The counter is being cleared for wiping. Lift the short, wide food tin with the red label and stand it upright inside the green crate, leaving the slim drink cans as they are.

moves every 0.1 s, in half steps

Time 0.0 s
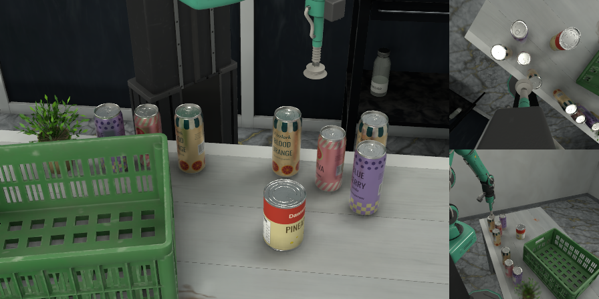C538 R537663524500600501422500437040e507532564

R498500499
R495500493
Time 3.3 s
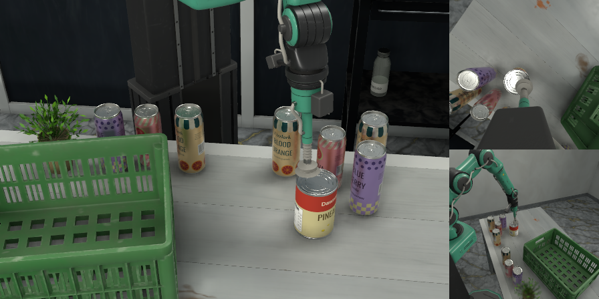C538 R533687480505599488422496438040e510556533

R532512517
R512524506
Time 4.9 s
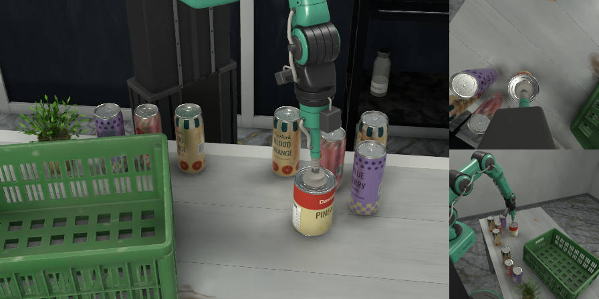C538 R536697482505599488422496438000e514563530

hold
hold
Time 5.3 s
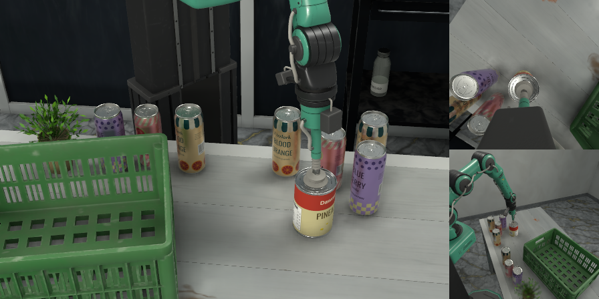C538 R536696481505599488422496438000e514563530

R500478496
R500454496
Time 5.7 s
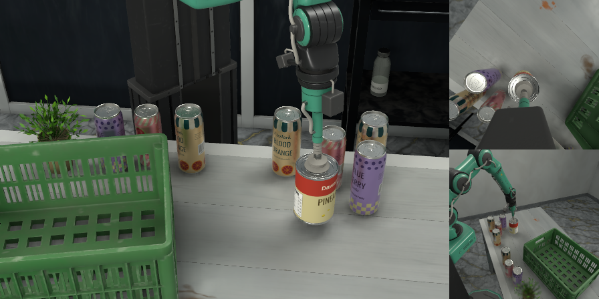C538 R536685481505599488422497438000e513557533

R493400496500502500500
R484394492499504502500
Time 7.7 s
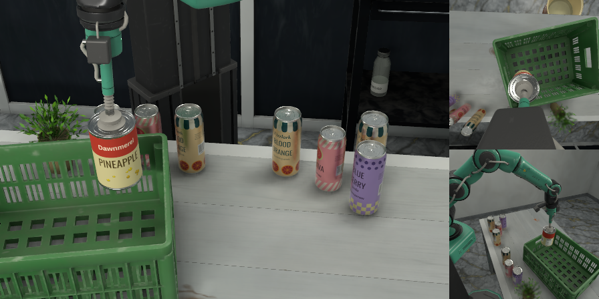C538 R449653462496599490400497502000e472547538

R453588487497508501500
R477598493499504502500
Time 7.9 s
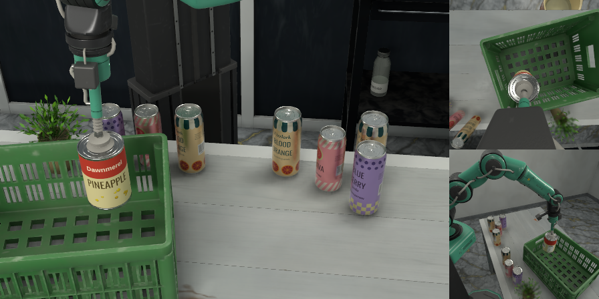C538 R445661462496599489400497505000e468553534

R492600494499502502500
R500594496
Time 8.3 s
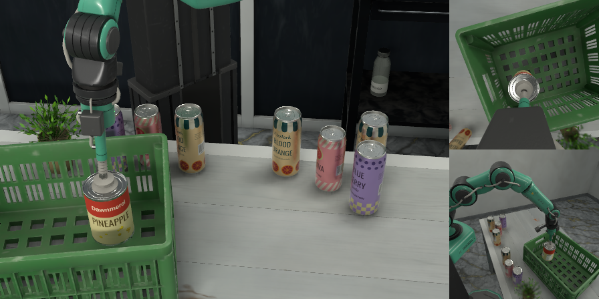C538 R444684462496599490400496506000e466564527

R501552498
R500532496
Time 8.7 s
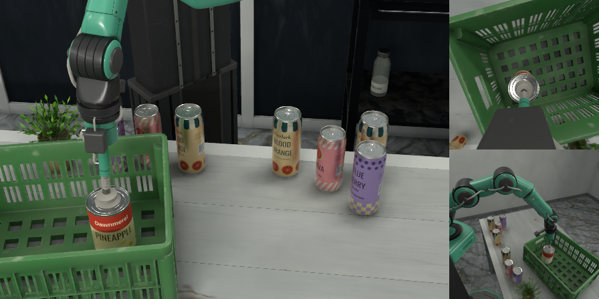C538 R445691462495599489400496506000e465569524

hold
hold
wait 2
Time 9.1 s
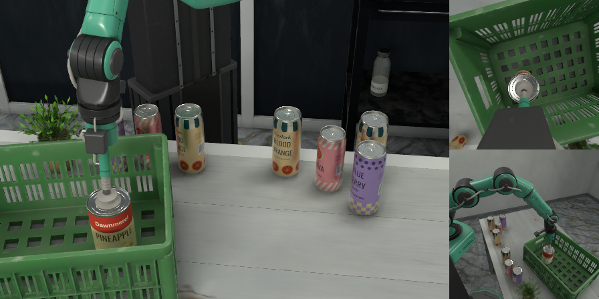C538 R445691462495599489400496506000e465569524

R498500495497500501500
R499500493
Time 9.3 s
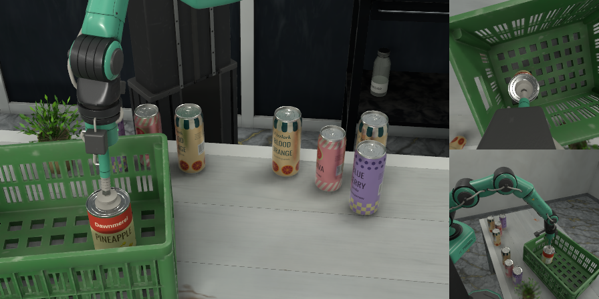C538 R444691461495599489400496506000e465569524

R499500493
hold
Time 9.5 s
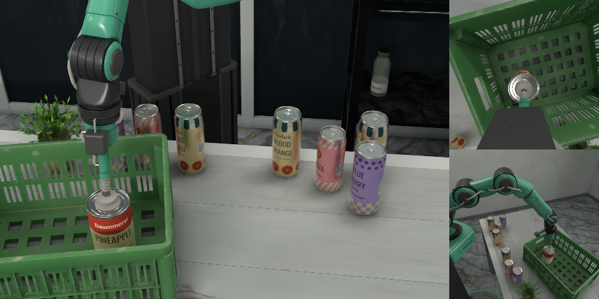C538 R444691461495599489400496506000e465570524

hold
hold
R501500498
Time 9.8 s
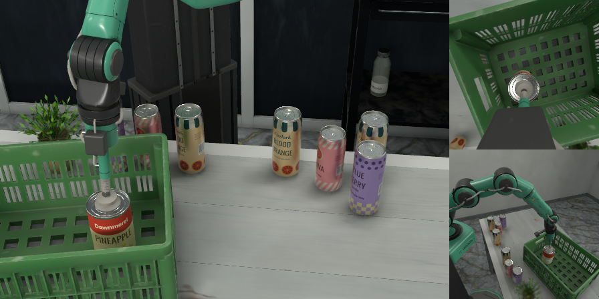C538 R444691461495599489400496506000e465570524

R499506497
R499510497
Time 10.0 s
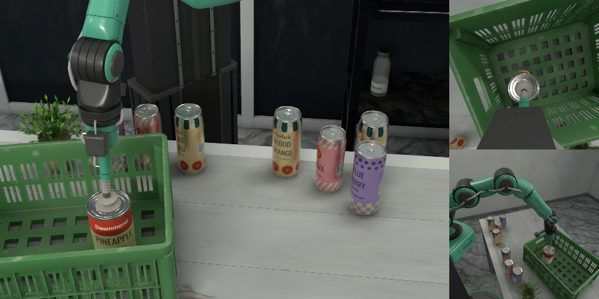C538 R445692461495599489400496506000e465570524

R500510496
R500510496
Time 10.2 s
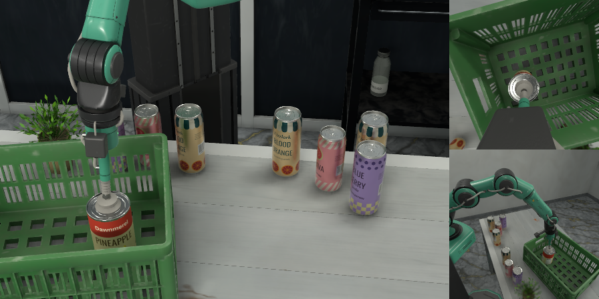C538 R444693461495599488400496506000e465571524

R499498497
hold
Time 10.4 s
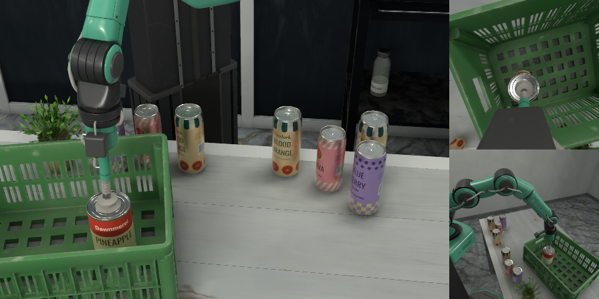C538 R444692461495599489400496506000e465571524

hold
hold
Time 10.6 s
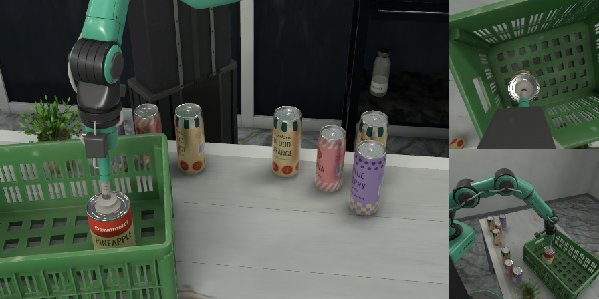C538 R444692461495599489400496506000e465571524

hold
hold
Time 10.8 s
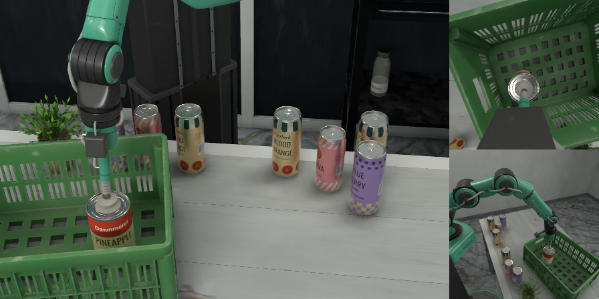C538 R444692461495599488400496506000e465571524

R499502497500500500530
hold
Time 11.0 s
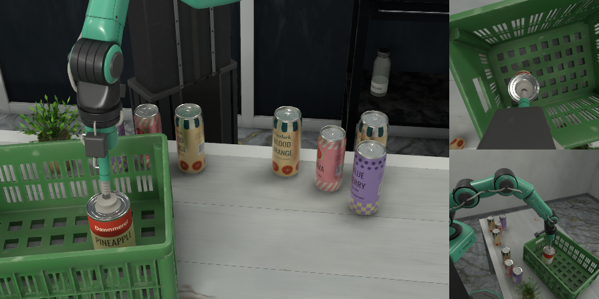C538 R444692461495599489400496506000e465571524

hold
hold
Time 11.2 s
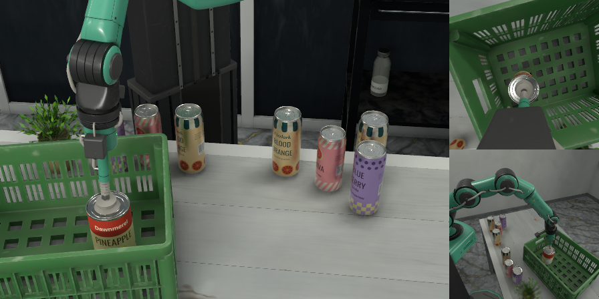C538 R444693460495599489400496506040e465570524

R503500504
R503492504
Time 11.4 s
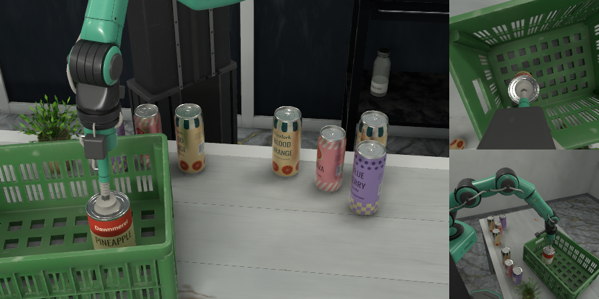C538 R444692460495599488400496506040e465570524

R503482506
R503468506
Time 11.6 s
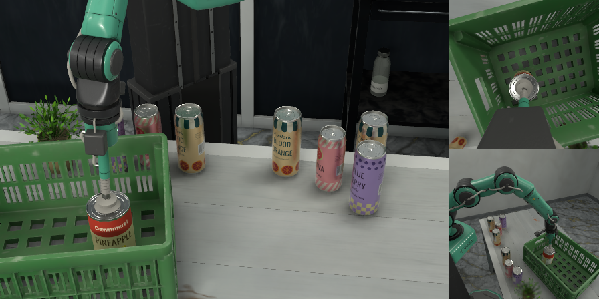C538 R445690461495599489400496506040e465569525

R503452508
R504436509
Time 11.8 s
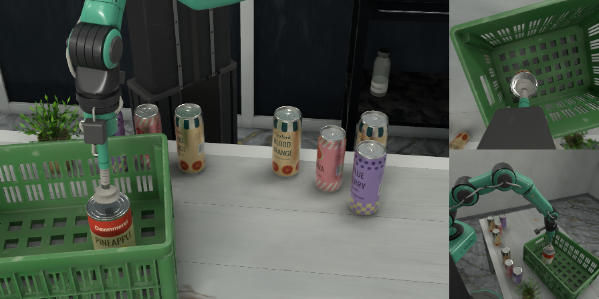C538 R445684461495599488400496506040e466565526

R503422511
R504410513
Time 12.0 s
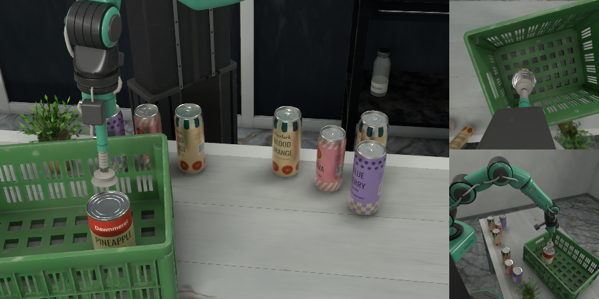C538 R445675462495599488400496506040e467559530

R504410513
R505430512
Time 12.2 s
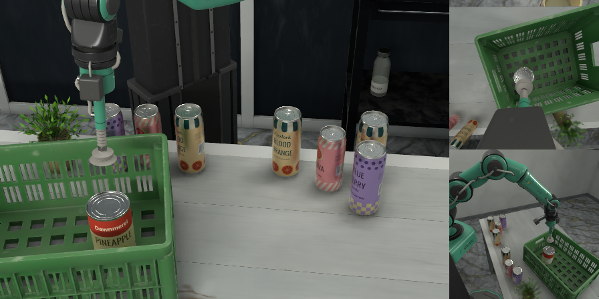C538 R446666463495599488400496506040e469553534

R503456506
R501480503
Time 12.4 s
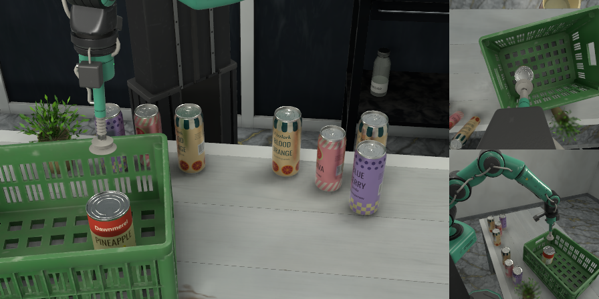C538 R446662464495599488400496506040e469550536

R500494500
hold
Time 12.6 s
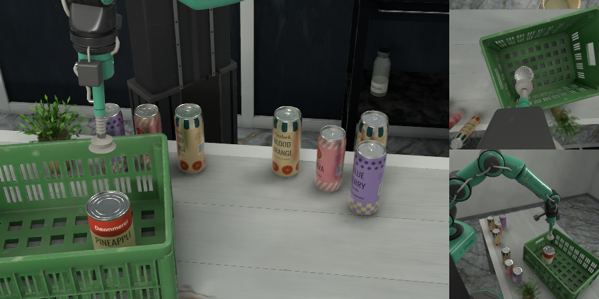C538 R446662464495599488400496506040e469550536

hold
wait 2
R502498505
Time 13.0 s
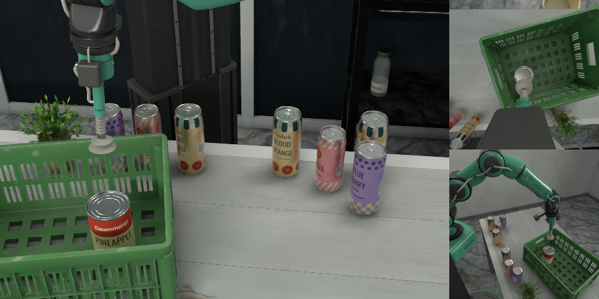C538 R446662464495599489400496506040e469550536

hold
R502498505
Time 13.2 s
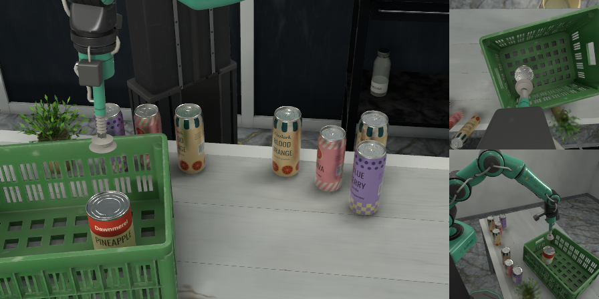C538 R446662464495599488400496506040e469550536

hold
hold
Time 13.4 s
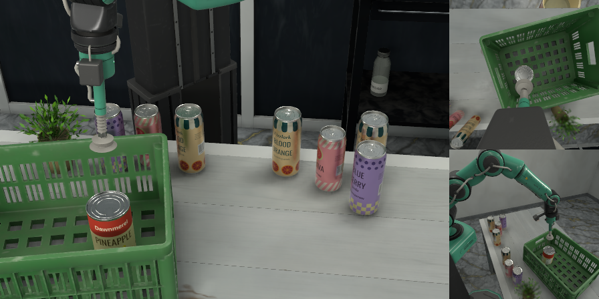C538 R446662465495599488400496506040e469550536

hold
hold
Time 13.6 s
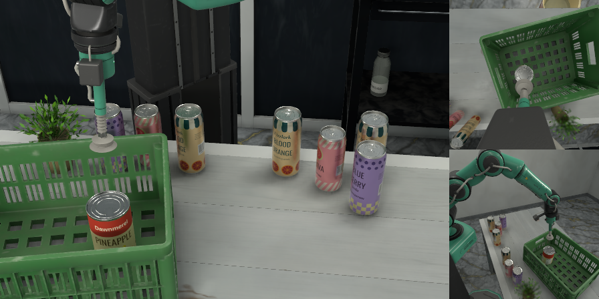C538 R446662465495599489400496506040e469550536

hold
hold
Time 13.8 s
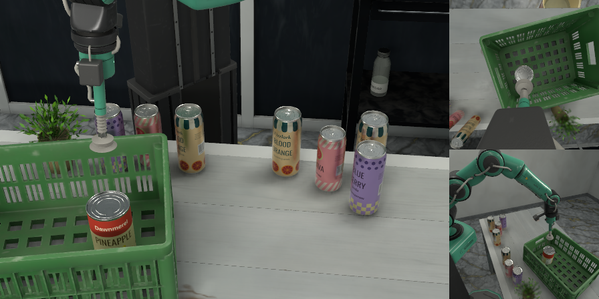C538 R446662465495599489400496506040e469550536

hold
hold
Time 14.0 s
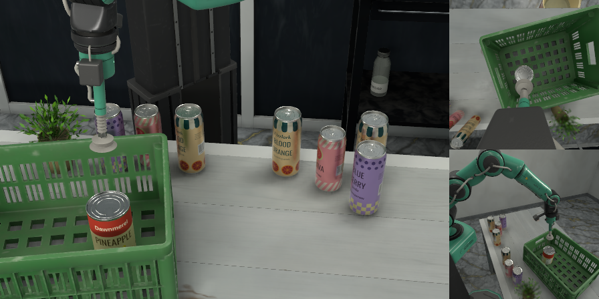C538 R446662465495599489400496506040e469550536

done
